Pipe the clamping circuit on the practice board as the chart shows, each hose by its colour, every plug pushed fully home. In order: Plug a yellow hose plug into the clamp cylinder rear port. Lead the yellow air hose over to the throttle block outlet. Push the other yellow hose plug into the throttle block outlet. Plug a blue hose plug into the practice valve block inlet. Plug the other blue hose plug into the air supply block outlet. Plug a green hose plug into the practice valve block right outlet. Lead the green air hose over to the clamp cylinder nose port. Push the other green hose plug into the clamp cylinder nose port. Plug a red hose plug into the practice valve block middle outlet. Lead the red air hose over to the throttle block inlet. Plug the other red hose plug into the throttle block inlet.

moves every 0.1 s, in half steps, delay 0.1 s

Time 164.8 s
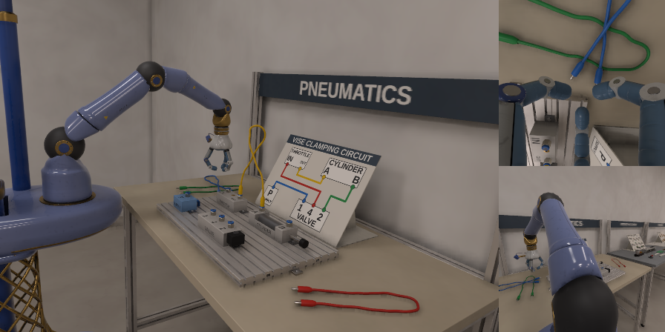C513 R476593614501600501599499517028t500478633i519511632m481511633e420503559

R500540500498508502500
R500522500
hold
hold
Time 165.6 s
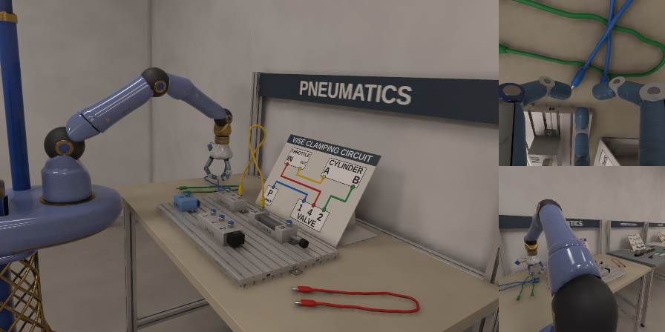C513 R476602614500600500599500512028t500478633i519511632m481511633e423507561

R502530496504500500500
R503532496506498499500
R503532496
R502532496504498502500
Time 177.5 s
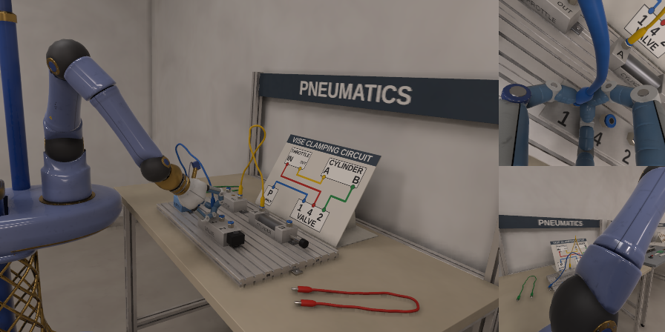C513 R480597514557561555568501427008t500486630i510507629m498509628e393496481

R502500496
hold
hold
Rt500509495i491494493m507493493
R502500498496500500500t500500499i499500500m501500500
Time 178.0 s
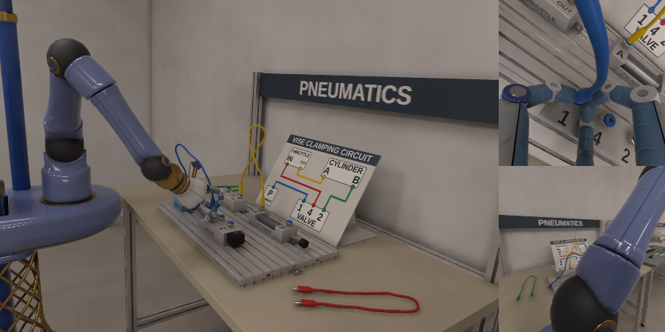C513 R480596514557562554568501427008t500486631i510507629m498508629e392495482

R502494500487500510500t500499500i501500500m499500500
R502488502478500521500t500499500i501500500m498501500
R502484504473500527500t500499499i502500499
R502480504473500529500t500498499i502501499m498501499
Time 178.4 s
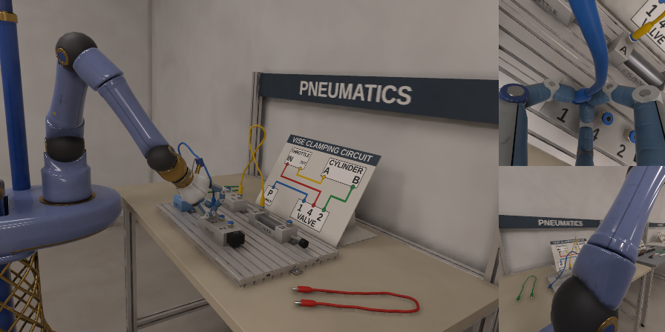C513 R480596514551572547568500427012t500483632i511509630m495510630e394491489

R502480504471500530500t500494501i507503501m488504501
R502480504471500530500t500493501i508503502m487503502
R502482504471500530500t500495502i506502503m489501503
R502484502473500527500t500500501m494500502
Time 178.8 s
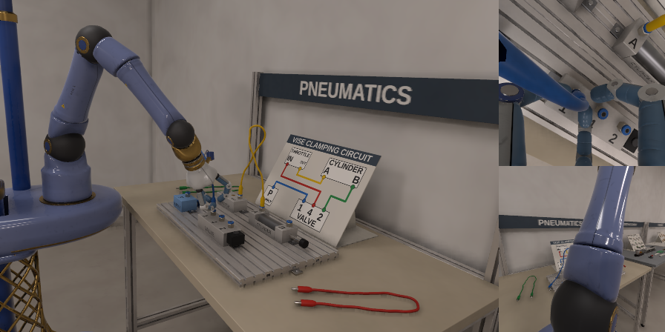C513 R480592514534588532568500427025t500477632i517511631m486512631e398484507

R502490502482500518500m497499501
hold
hold
hold
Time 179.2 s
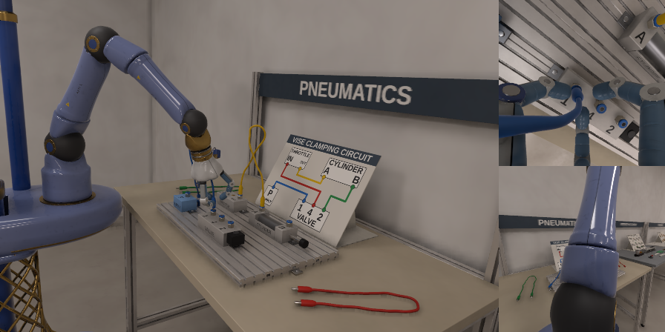C513 R479591514524594523568500427028t500478633i519512633m482511632e401484514

hold
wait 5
R496498502t500504500i497498500m502498500
R494498503t500505500i496497500m504497500
R494498503t500505500i496497500
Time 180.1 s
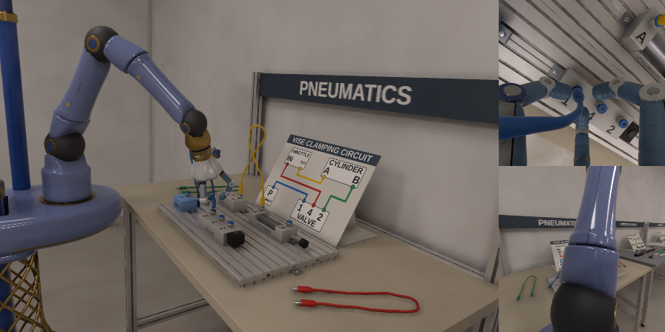C513 R479590514524594523568500427025t500480633i518511633m482510632e400483515

Rt500504500i496497500m504498500
Rt500504500i496497500m504498500
Rt500504500i496498500m504498500
Rt500504500i495498500m504498500
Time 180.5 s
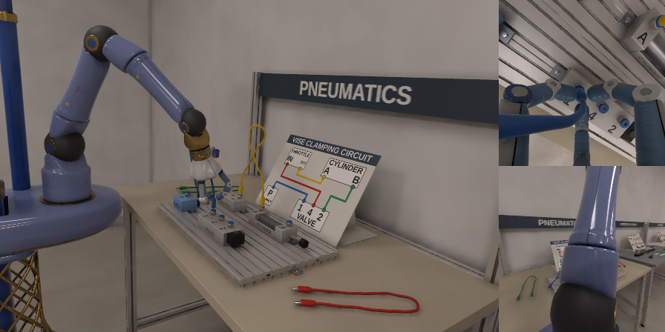C513 R479590514524594523568500427014t500485633i513507633m487508632e400483515

Rt500504500i495498500m504498500
Rt500500499i496497500m500499500
Rt500503497i496497496m505497496
Rt500511492i486492488m515491489
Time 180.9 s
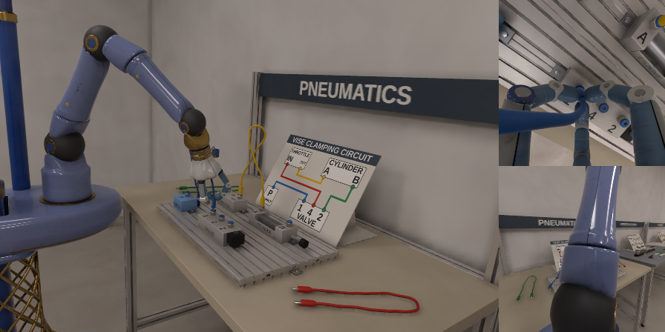C513 R479590514524594523568500427009t500487633i510506634m488507633e400483515

Rt500515490i483490484m518490485
hold
Ri483490485
R504504498
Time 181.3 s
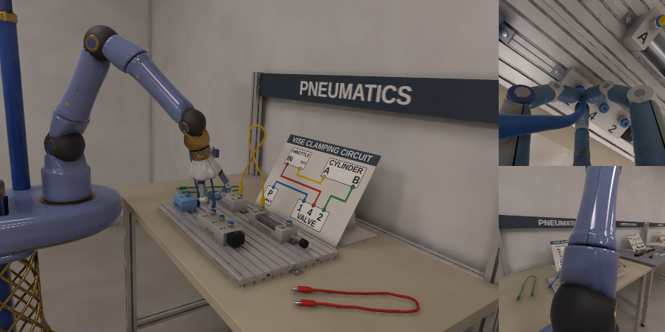C513 R478590514524594523568500427009t500488633i510506633m489507633e400483515

R505508493t500516489i481489483m520488483
R503514494t500515489i482490484m519489484
R504520498t500516488i480488481m521488482
R502526500t500518486i478487478m522487479
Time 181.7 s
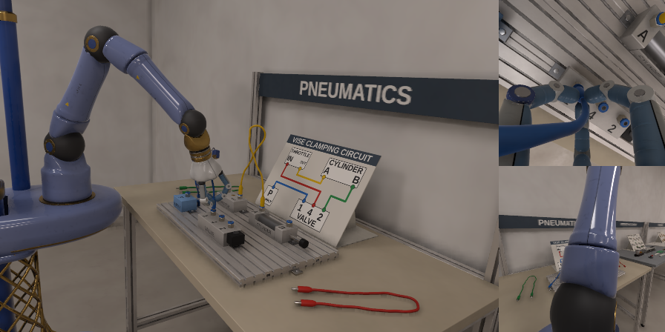C513 R479591514524594523568500427008t500488632i510506633m489507632e401484514

R502530500i477487477m523486478
R504530500
R504528500i476487478
R504528500498500502500
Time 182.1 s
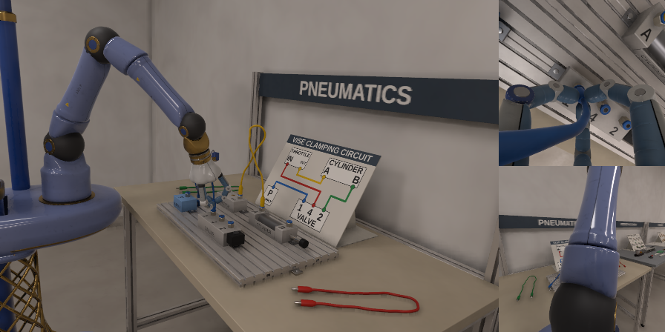C513 R479593514525594523568500427009t500487632i511505632m490507631e402484514

R504524500
R504516500t500519487m521486481
R502506500
R502498500
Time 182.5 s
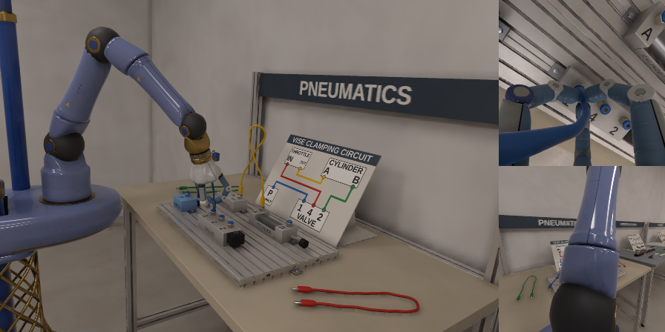C513 R479593514524595522568500427008t500487632i511505632m491507631e402484514

R504492500
R504492500
Rt500519485i476488477m522486478
R502494500
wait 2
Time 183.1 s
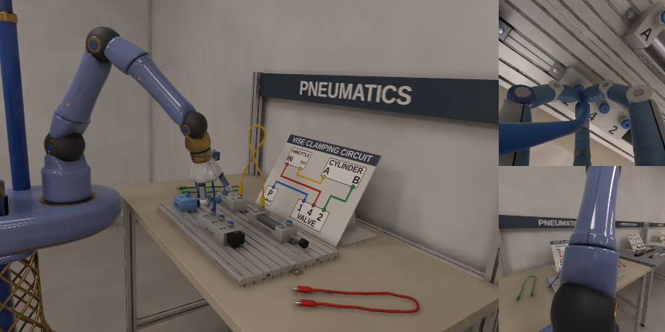C513 R479592514523595522568500427008t500488634i511505633m490507633e401484515

Rt500513489i483491484m516490485
Rt500501497i497499494m502498495
Rt500491501i507505499m492504500
Rt500490501i509507500m490505500
Rt500489501i511507502m489506502
Rt500496499i505504501m495503501
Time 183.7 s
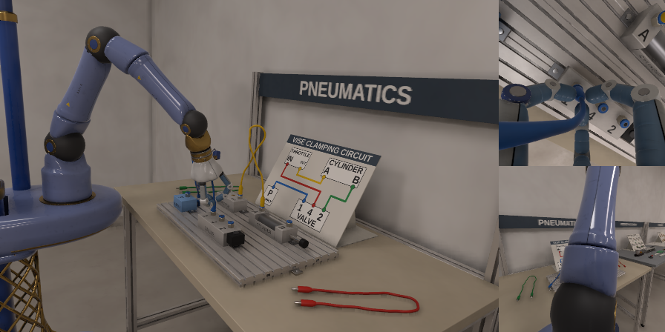C513 R479591514524595522568500427018t500481634i514508632m486509632e401484515

Ri502501500
R500500498t500502499
R497496488i499499500m501499500
R493492475
